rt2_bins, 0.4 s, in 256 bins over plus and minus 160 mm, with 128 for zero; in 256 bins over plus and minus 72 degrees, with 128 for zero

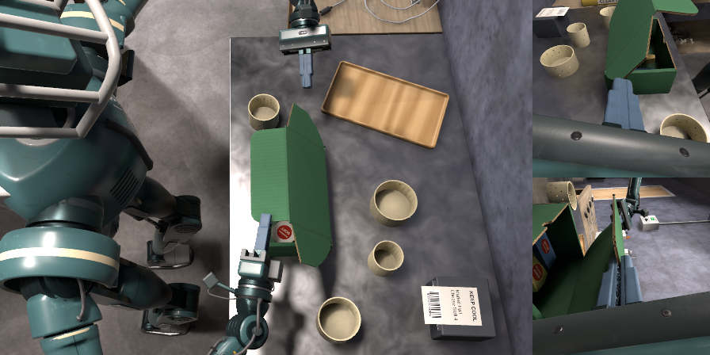R 380 -97 1050, 20 98 4, -19 0 98, 2. L 482 234 1034, 1 -92 -38, -95 11 -28, 0. Base. Camera 363 -421 1971, 2 41 -91, 100 -3 1

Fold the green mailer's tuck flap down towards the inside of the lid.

0 147 127 115 127 67 128 255 128 128 128 128 128 128 255 128 128 128
